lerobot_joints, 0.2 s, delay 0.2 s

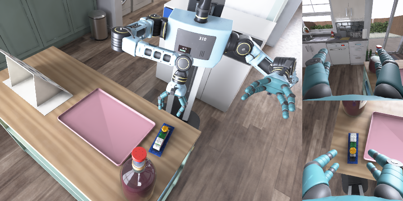R joints 99 21 -92 107 -106 89 1, 474 -10 980, 41 -3 -91, -8 -100 0, 70, tips 19 -43 129, 19 43 129, -19 43 129, -19 -43 129. L joints 12 63 19 132 -121 49 -71, 528 292 1214, 95 -30 -7, -31 -95 -6, 112, tips 19 66 131, 19 -66 131, -19 -66 131, -19 66 131. Torso joints 653. Base. Camera 1054 50 1660, -65 -17 -74, -32 94 6
{"right_j1.pos": 99.0, "right_j2.pos": 20.6, "right_j3.pos": -91.7, "right_j4.pos": 107.3, "right_j5.pos": -106.2, "right_j6.pos": 89.3, "right_j7.pos": 1.4, "right_grip.pos": 62, "right_thumb_x.pos": 18.6, "right_thumb_y.pos": -42.9, "right_thumb_z.pos": 129.3, "right_index_x.pos": 18.6, "right_index_y.pos": 42.8, "right_index_z.pos": 129.2, "right_middle_x.pos": -18.6, "right_middle_y.pos": 43.3, "right_middle_z.pos": 129.0, "right_ring_x.pos": -18.6, "right_ring_y.pos": -42.9, "right_ring_z.pos": 129.0, "left_j1.pos": 12.2, "left_j2.pos": 62.8, "left_j3.pos": 18.6, "left_j4.pos": 132.0, "left_j5.pos": -121.2, "left_j6.pos": 49.2, "left_j7.pos": -70.8, "left_grip.pos": 100, "left_thumb_x.pos": 18.6, "left_thumb_y.pos": 66.1, "left_thumb_z.pos": 131.0, "left_index_x.pos": 18.6, "left_index_y.pos": -66.1, "left_index_z.pos": 131.0, "left_middle_x.pos": -18.6, "left_middle_y.pos": -66.1, "left_middle_z.pos": 131.0, "left_ring_x.pos": -18.6, "left_ring_y.pos": 66.2, "left_ring_z.pos": 131.0, "t1.pos": 653.2, "forward.pos": 0.0, "left.pos": 0.0, "turn_left.pos": 0.0}

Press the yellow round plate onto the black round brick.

{"right_j1.pos": 100.3, "right_j2.pos": 20.3, "right_j3.pos": -88.7, "right_j4.pos": 114.6, "right_j5.pos": -101.1, "right_j6.pos": 93.8, "right_j7.pos": 8.1, "right_grip.pos": 62, "right_thumb_x.pos": 18.6, "right_thumb_y.pos": -42.9, "right_thumb_z.pos": 129.4, "right_index_x.pos": 18.6, "right_index_y.pos": 42.8, "right_index_z.pos": 129.3, "right_middle_x.pos": -18.6, "right_middle_y.pos": 43.2, "right_middle_z.pos": 129.1, "right_ring_x.pos": -18.6, "right_ring_y.pos": -42.8, "right_ring_z.pos": 129.1, "left_j1.pos": 12.3, "left_j2.pos": 62.9, "left_j3.pos": 18.4, "left_j4.pos": 132.0, "left_j5.pos": -121.2, "left_j6.pos": 49.2, "left_j7.pos": -70.8, "left_grip.pos": 100, "left_thumb_x.pos": 18.6, "left_thumb_y.pos": 66.1, "left_thumb_z.pos": 131.0, "left_index_x.pos": 18.6, "left_index_y.pos": -66.2, "left_index_z.pos": 131.0, "left_middle_x.pos": -18.6, "left_middle_y.pos": -66.2, "left_middle_z.pos": 131.0, "left_ring_x.pos": -18.6, "left_ring_y.pos": 66.2, "left_ring_z.pos": 131.0, "t1.pos": 653.2, "forward.pos": -0.1, "left.pos": 0.0, "turn_left.pos": 0.0}
